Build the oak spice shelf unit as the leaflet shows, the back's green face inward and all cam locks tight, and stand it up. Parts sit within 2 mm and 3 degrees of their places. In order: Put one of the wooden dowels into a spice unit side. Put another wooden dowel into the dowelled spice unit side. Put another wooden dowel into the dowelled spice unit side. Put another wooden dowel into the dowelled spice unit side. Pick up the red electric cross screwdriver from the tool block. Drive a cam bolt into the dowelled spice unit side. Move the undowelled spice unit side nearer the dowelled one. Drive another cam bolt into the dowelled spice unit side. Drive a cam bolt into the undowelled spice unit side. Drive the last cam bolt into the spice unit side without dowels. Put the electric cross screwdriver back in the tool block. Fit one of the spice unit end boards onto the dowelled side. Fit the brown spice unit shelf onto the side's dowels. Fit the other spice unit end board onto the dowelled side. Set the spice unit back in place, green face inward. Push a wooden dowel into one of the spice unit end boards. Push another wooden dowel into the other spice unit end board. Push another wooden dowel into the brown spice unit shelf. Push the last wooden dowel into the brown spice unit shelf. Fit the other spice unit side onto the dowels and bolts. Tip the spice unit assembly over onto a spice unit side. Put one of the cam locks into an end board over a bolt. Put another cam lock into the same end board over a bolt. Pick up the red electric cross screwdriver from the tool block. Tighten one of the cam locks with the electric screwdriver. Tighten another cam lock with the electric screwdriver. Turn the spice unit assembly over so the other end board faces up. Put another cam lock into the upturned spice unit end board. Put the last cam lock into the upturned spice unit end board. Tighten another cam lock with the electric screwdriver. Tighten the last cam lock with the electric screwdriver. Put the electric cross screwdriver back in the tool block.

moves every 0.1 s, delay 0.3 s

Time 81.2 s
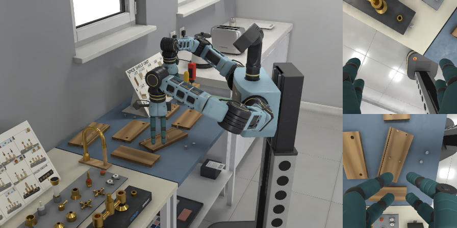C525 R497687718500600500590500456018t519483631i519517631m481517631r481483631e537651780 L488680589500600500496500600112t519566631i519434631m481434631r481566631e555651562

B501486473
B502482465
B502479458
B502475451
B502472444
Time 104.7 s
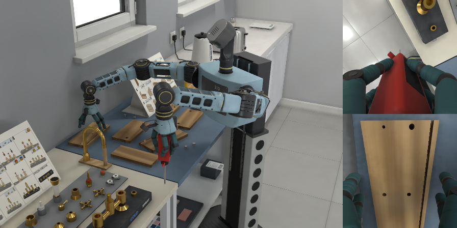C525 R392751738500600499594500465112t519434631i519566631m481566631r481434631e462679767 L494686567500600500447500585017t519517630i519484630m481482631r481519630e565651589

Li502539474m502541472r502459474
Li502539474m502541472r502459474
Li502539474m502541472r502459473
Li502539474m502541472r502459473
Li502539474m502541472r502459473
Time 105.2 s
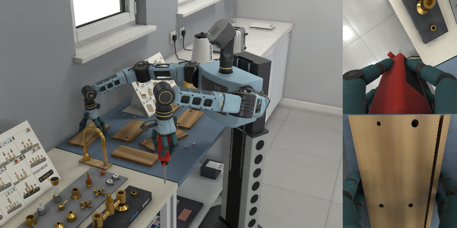C525 R392757738500600499594500465112t519434631i519566631m481566631r481434631e462682766 L494686567500600500447500585017t519517630i519484630m481482631r481519630e565651589

Li502539474m502541472r502459474
Li502539474m502541472r502459474
Li502539474m502541472r502459473
Li502539474m502541472r502459473
R502498500 Li502539474m502541472r502459473
Li502539474m502541472r502459473
Li502539474m502541472r502459473
Li502539474m502541472r502459473
Li502539474m502541472r502459473
Rt500503500i500496500m500496500r500503500 Li502539474m502541472r502459473
Rt500505500i500495500m500495500r500505500 Li502539474m502541472r502459473
Rt500505500m500495500 Li502539474m502541472r502459473
Rt500505500i500496500m500495500r500504500 Li502539474m502541472r502459473
Rt500509503i500485504m500485504r500514504 Li502539474m502541472r502459473
Rt500523504i500464504m500464504r500535504 Li502539474m502541472r502459473
Rt500536502i500444498m500444498r500555498 Li502539474m502541472r502459473
R502493500t500537502i500444497m500444497r500555498 Li502539474m502541472r502459473
R502484500r500555497 Li502539474m502541472r502459473
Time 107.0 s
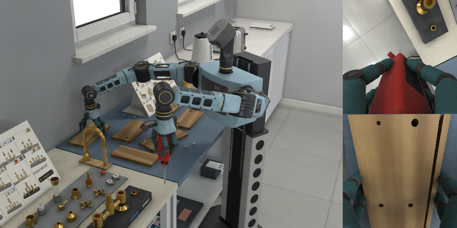C525 R392757738500600499594500465106t519439631i519561631m481561631r481439632e462682766 L494686567500600500447500585017t519517630i519484630m481482631r481519630e565651589

R504468498e501484506 Li502539474m502541472r502459473
R509454496 Li502539474m502541472r502459473
R518444490 Li502539474m502541472r502459473
R527440484 Li502539474m502541472r502459473
R532438479 Li502539474m502541472r502459473
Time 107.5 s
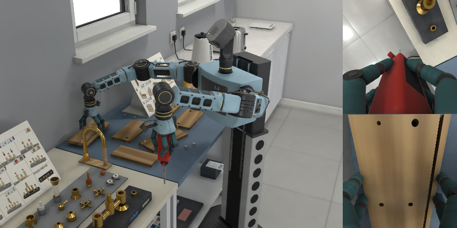C525 R393751738500600500594500465104t519441632i519560632m481560632r481440632e462680768 L494686567500600500447500585017t519517630i519484630m481482631r481519630e565651589

R535437478 Li502539474m502541472r502459473
R535437477500500499500 Li502539474m502541472r502459473
R536437477 Li502539474m502541472r502459473
R536437477 Li502539474m502541472r502459473
R536437477e502480497 Li502539473m502541471r502459473
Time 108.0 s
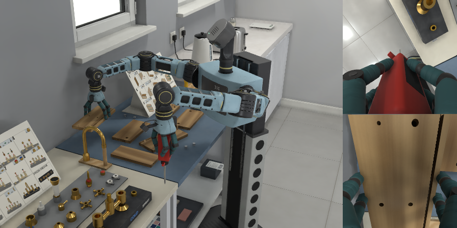C525 R404726731499600500594501465104t519441632i519560632m481560632r481440632e466671776 L494686567500600500447500585017t519517630i519484630m481482631r481519630e565651589

R536437477e501478493 Lt499477489i502539473m502541471r502459473
R536437476 Li502539474m502541472r502459473
R535440478 Li502539474m502541472r502459473
R532445479 Li502539474m502541472r502459473
R526456484 Li502539473m502541471r502459473
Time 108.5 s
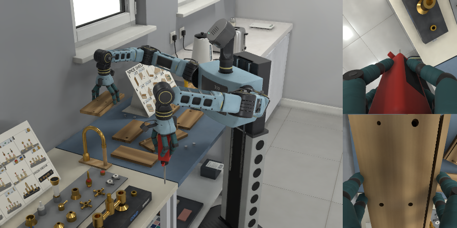C525 R418700721499600500594501465104t519441632i519560632m481560632r481440632e468663778 L494686567500600500447500585017t519517630i519484630m481482631r481519630e565651589

R519467488 Li502539473m502541471r502459473
R512479493 Li502539474m502541472r502459473
Li502539474m502541472r502459473
Li502539474m502541472r502459473
Li502539473m502541471r502459473
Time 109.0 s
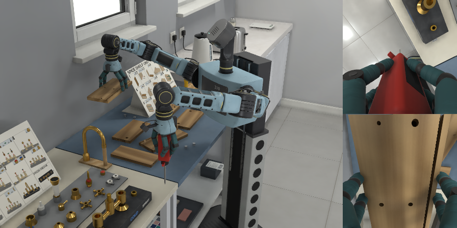C525 R429681714500600500594500465104t519441632i519560632m481560632r481440632e468656774 L494686567500600500447500585017t519517630i519484630m481482631r481519630e565651589

Li502539473m502541471r502459473
Li502539473m502541471r502459473
Li502539474m502541472r502459473 B500500499
Li502539474m502541472r502459473 B498499493
Li502539473m502541471r502459473 B495497484
Li502539473m502541471r502459473 B492495474
Li502539473m502541471r502459473 B489493464
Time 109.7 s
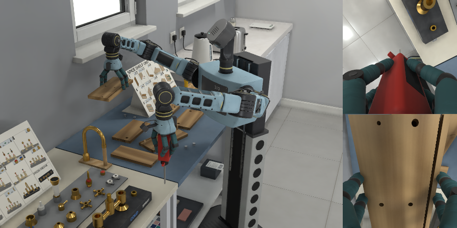C525 R430680713500600500594500465104t519441632i519560632m481560632r481440632e468655773 L494686567500600500447500585017t519517630i519484630m481482631r481519630e565651589

Li502539473m502541471r502459473 B486491455
Li502539474m502541471r502459473 B484490448
Li502539474m502541471r502459473 B482489441
Li502539473m502541471r502459473 B480488433
Li502539473m502541471r502459473 B478487428
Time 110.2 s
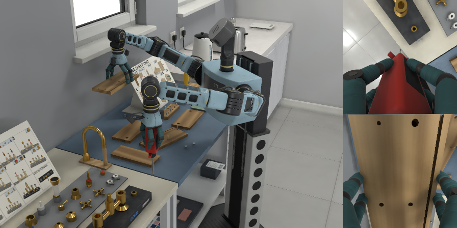C525 R435680737500600500589500454103t519441632i519560632m481560632r481440632e478655789 L480686584500600500458500591017t519517630i519484630m481482631r481519630e556651596

Li502539474m502541471r502459473 B477486424
Li502539474m502541471r502459473 B475486420
Li502539474m502541472r502459473 B475485417
Li502539474m502541472r502459473 B474485417
Li502539474m502541472r502459473 B475485418
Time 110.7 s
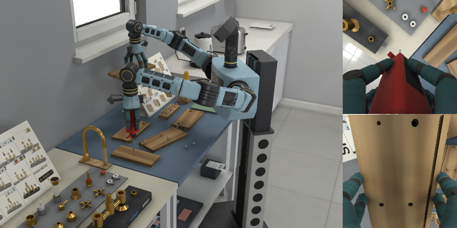C525 R454680783500600500574500432104t519441632i519560632m481560632r481440632e508655821 L458686624500600500483500599017t519517630i519484630m481482631r481519630e535651615

Li502539474m502541472r502459473 B475486419
Li502539474m502541472r502459473 B476486421
Li502539474m502541472r502459473 B477486425
Li502539474m502541472r502459473 B478487430
Li502539474m502541472r502459473 B480489435
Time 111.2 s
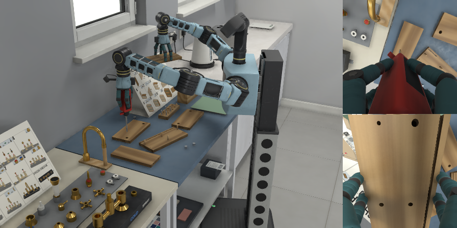C525 R491680830500600500550500413104t519441632i519560632m481560632r481440632e553655849 L447686676500600500514500599017t519517630i519484630m481482631r481519630e517651644

Li502539474m502541472r502459473 B482490442
Li502539474m502541472r502459473 B485491450
Li502539474m502541472r502459473 B488492459
Li502539474m502541472r502459473 B491494467
Li502539474m502541472r502459473 B493495477
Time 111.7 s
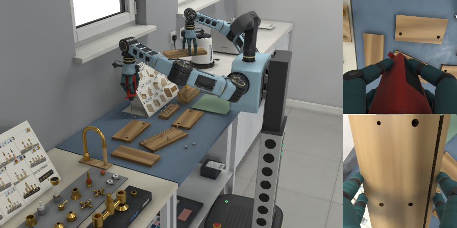C525 R529680857500600500528500404104t519441632i519560632m481560632r481440632e596655861 L450686718500600500537500593017t519517630i519484630m481482631r481519630e510651672

Li502539474m502541472r502459473 B496497487
Li502539474m502541472r502459473
Li503539474m502541472r502459473
Li503539474m502541472r502459473
Li503539474m502541472r502459473
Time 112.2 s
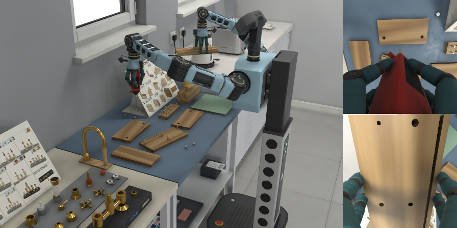C525 R545680864500600500519500402104t519441632i519560632m481560632r481440632e615655862 L454686734500600500545500589017t519517630i519484630m481482631r481519630e509651684

Li503539474m502541472r503459473
Li503539474m502541472r503459473
Li503539474m502541472r503459473
Li503539473m502541471r503459472
Li503539473m502541471r503459472
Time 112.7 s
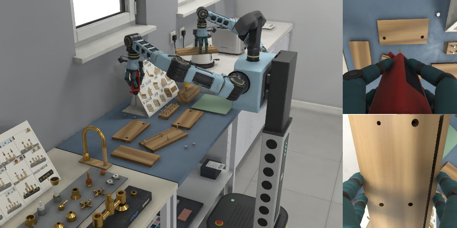C525 R545680864500600500519500402104t519441632i519560632m481560632r481440632e615655862 L453686734500600500545500589017t519517630i519484630m481482631r481519630e509651684

Li503539474m502541472r503459473
Li503539474m502541472r503459473
Ri500444497r500553498 Li503539474m502541472r503459473
Li503539473m502541471r503459472
R502502493500498500500 Li503539473m502541471r503459472
R503507485500496500500 Li503539474m503541472r503459473
R505515472500491501500 Li503539474m503541472r503459473
R507522460500488501500 Li503539474m503541472r503459473
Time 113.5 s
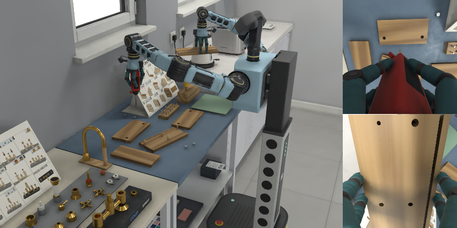C525 R545680864500600500519500402104t519441632i519560632m481560632r481440632e615655862 L453686734500600500545500589017t519517630i519484630m481482631r481519630e509651684

R509529449500484500500 Li503539473m503541471r503459472
R509533441500482500500 Li503539473m503541471r503459472
R510536438499480500500 Li503539474m503541472r503459473
R510537436499480500500 Li503539474m503541472r503459473
R510537436499480500500 Li503539473m503541471r503459472
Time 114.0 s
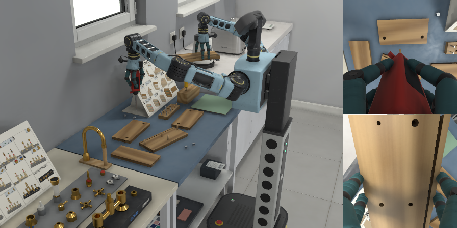C525 R546687852500600501531501405104t519441632i519560632m481560632r481440632e618657864 L453686734500600500545500589017t519517630i519484630m481482631r481519630e509651684

R510537436499480500500e483501498 Li503539474m503541471r503459473
R510537437498480500500 Li503539474m503541471r503459473
R511537437498480500500 Li503539474m503541472r503459473
R511537437498480500500 Li503539473m503541471r503459472
R511537436499480500500 Li503539474m503541471r503459473
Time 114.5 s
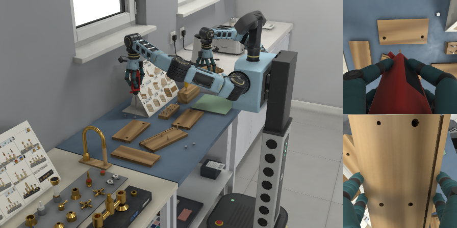C525 R550703826500600501557501418104t519441632i519560632m481560632r481440632e615660864 L453686733500600500545500589017t519517630i519484630m481482631r481519630e509651684

R510537436499480500500 Li503539474m503541471r503459473
R510537436499480501500 Lt499477490i503539474m503541471r503459473
R510537437499480501500e446507473 Li503539474m503541471r503459473
R510537437498480501500e446509468 Li503539473m503541471r503459472
R510535441498481501500e449511464 Li503538473m503541471r503459472
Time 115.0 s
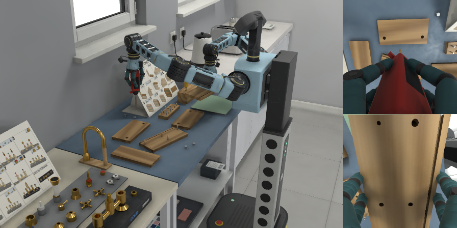C525 R554720799501600501578500438104t519441632i519560632m481560632r481440632e599661860 L453686733500600500545500589017t519517630i519484630m481482631r481519630e509651684

R509533446498483500500 Li503538474m503541472r503459473
R507531460499487500500 Li503538474m503541472r503459473
R505530475499492501500 Li503538474m503541472r503459473
R504528488499496501500 Li503538474m503541471r503459472
R503524496 Li503538474m503541471r503459472
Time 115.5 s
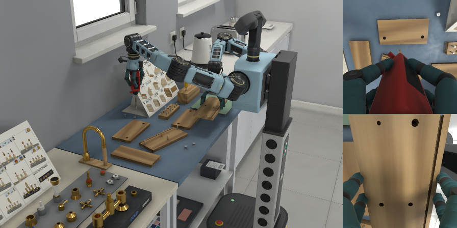C525 R557736774500600501592500462104t519441632i519560632m481560632r481440632e576664846 L453686733500600500545500589017t519517630i519484630m481482630r481519630e509651684

R502517499 Lt498477489i503538474m503541472r503459473
Li503538474m503541472r503459473
Li503538474m503541471r503459472
Li503538474m503541471r503459472
Li503538474m503541471r503459472
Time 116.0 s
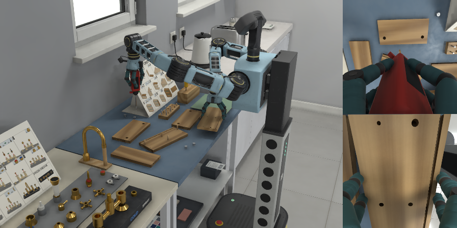C525 R558747767500600501595500469104t519441632i519560632m481560632r481440632e570671839 L453686733500600500545500589017t519517630i519484630m481482630r481519630e509651684

R501498501499500500500 Li503538474m503541471r503459472
Li503538474m503541471r503459472
Li503538474m503541471r503459472
R502499500 Li503538474m503541471r503459472
Li503538474m503541471r503459472
Li503538474m503541471r503459472
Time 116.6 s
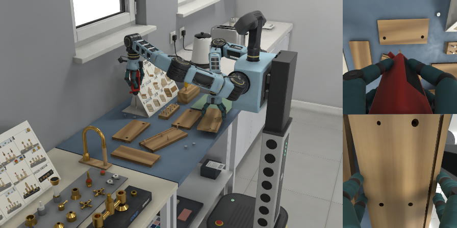C525 R558748767500600500595500469104t519441632i519560632m481560632r481440632e570671840 L453686733500600500545500589017t518517630i519484630m481482630r481519630e509651684

R501505500 Li503538474m503541471r503459472
R501512500 Li503538474m503541471r503459472
R501517500 Li503538474m503541471r503459472
R502518501 Li503538474m503541471r503459472
R502515501 Li503538474m503541471r503459472
R502512500 Li503538474m503541471r503459472
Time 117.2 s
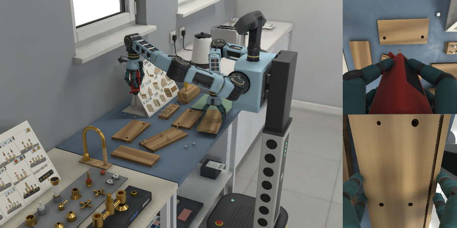C525 R558751767500600500595500469104t519441632i519560632m481560632r481440632e570672839 L453686733500600500545500589017t518517630i519484630m481482630r481519630e509651684

R502507500 Li503538474m503541471r503459472
Li503538474m503541471r503459472
Li503538474m503541471r503459472
Li503538474m503541471r503459472
Li503538474m503541471r503459472
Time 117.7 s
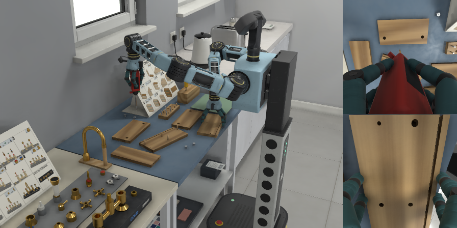C525 R558757767500600500595500469103t519441632i519560632m481560632r481440632e569676838 L453686733500600500545500589017t518517630i519484630m481482630r481519630e509651684

Li503538474m503541471r503459472
R501501501t500522503i500465503m500465503r500532503 Li503538474m503541471r503459472
Rt500504501i500494502m500494502r500505502 Li503538474m503541471r503459472
Rt500498500i500502500m500502500r500498500 Li503538474m503541471r503459472
Rt500496500i500503500m500503500r500497500 Li503538474m503541471r503459472
Li503538475m503541472r503459473
Li503538475m503541472r503459473
Li503538474m503541471r503459472
Li503538474m503541471r503459472
R502497500 L504499503i503538475m503541472r503459473
R502491500 L508500510i503538475m503541472r503459473
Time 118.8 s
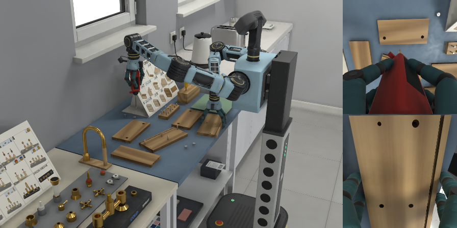C525 R558757768500600500595500469112t519436631i519565631m481565631r481437632e569676839 L453686733500600500545500589017t518517630i519484630m481482630r481519630e509651684

R501483500t500499500 L514503522i503538475m503541472r503459473
R501474500i500501500m500501500r500499500 L523505536i503538474m503541471r503459472
R501470500t500498500r500498500e504482504 L530508549i503538474m503541471r503459472
R502473500 L536509558i503538475m503541472r503459473
R502480501m500501500r500498499 L538511563500499500500i503538475m503541472r503459473
L540511564i503538475m503541472r503459473
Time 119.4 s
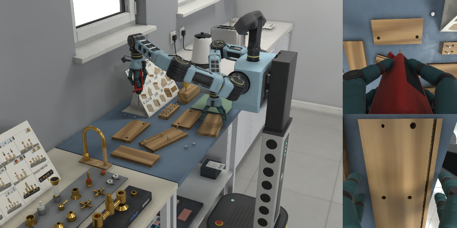C525 R558751767500600500595500469112t519435631i519565631m481565631r481436632e570674839 L458688741500600500545500589017t518517630i519484630m481482630r481519630e509651686

L540512565i503538475m503541472r503459473
L540512565500500500500i503538475m503541472r503459473e508500548
L538511561i503538475m503541472r503459473
L533510553t499476489i503538475m503541472r503459473
L526510541i503538475m503541472r503459473
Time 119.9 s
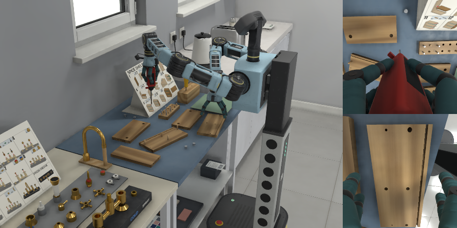C525 R558745768500600500595500469112t519434631i519566631m481566631r481434631e571669840 L473693768500600499544501590017t518517630i519484630m481482630r481519630e509651700

R501499499 L517512526i503538475m503541472r503459473
L509515513i503538475m503541472r503459473
L504517504i503538475m503541472r503459473
L502515500i503538475m503541472r503459473
Li503538475m503541472r503459473
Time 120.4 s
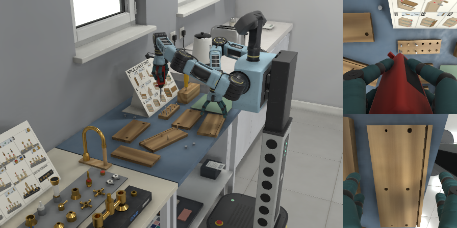C525 R559744768500600500595500469112t519434631i519566631m481566631r481434631e571669840 L484699787500600498545501590017t519517630i519484630m481482630r481519630e513652717

Li503538475m503541472r503459473
Li503538475m503541472r503459473
Li503538475m503541472r503459473
L501499499i503538475m503541472r503459473
Li503538475m503541472r503459473
Li503538475m503541472r503459473
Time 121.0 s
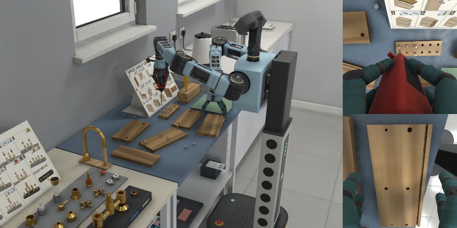C525 R559744768500600500595500469112t519434631i519566631m481566631r481434631e571669840 L484704788500600499545501590017t519517630i519484630m481482630r481519630e512655717

Li503538475m503541472r503459473
R501500500 Li503538475m503541472r503459473
L501498499i503538475m503541472r503459473
Li503538475m503541472r503459473
Li503538475m503541472r503459473
Li503538475m503541472r503459473
Li503538475m503541472r503459473
L501499499i503538475m503541472r503459473
L502503499i503538475m503541472r503459473
L502508498i503538475m503541472r503459473
L502512498i503538475m503541472r503459473
L502514498i503538475m503541472r503459473
L502512498i503538475m503541472r503459473
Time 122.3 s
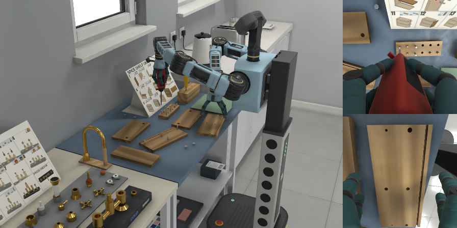C525 R558744768500600500595500469112t519434631i519566631m481566631r481434631e571669840 L484705788500600499545501590017t519517630i519484630m481482630r481519630e512655717

L502509499i503538475m503541472r503459473
L502506499i503538475m503541472r503459473
L501505499i503538475m503541472r503459473
L501504499i503538475m503541472r503459473
L501504499i503538475m503541472r503459473
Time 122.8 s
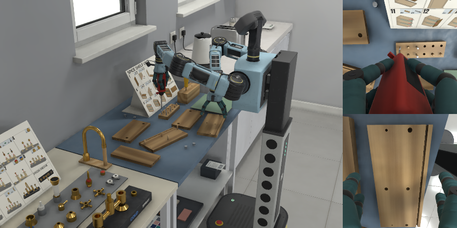C525 R558744768500600500595500469112t519434631i519566631m481566631r481434631e571669840 L484710787500600499545501590017t519517630i519484630m481482630r481519630e510657716

L501503499i503538475m503541472r503459472
Li503538475m503541472r503459472
Li503538475m503541472r503459473
Li503538475m503541472r503459473
R500500500 Li503538475m503541472r503459473
